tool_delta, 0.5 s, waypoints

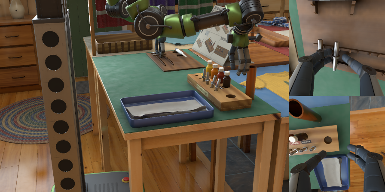R 336 421 1347, 0 100 0, 23 0 -97, 53, tips 0 -35 145, 12 34 147, -12 34 146. L 76 559 2120, -5 98 22, 23 22 -95, 25, tips 0 22 145, 12 -21 147, -12 -21 147. Base. Camera 1389, -1 36 93, 100 3 0

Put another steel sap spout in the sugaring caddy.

R500500500500500500501i500500500m500500500 L500501500500500500487t500492500i500503500m500508500 B500500500
